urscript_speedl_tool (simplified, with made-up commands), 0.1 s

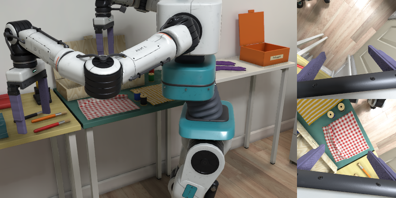R -193 330 1390, 0 100 0, -20 0 -98, 128. L -350 399 874, 0 100 0, -20 0 -98, 128. Base. Camera 580, -1 36 93, 100 2 0

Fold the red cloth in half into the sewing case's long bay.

right: speedl(in_tool([0.000, 0.000, 0.000, 0.00, 0.00, 0.00]), a=5)
right: rq_move(0)
left: speedl(in_tool([0.000, 0.000, 0.000, 0.00, 0.00, 0.00]), a=5)
left: rq_move(0)
set_base([0.049, -0.002, -0.63])
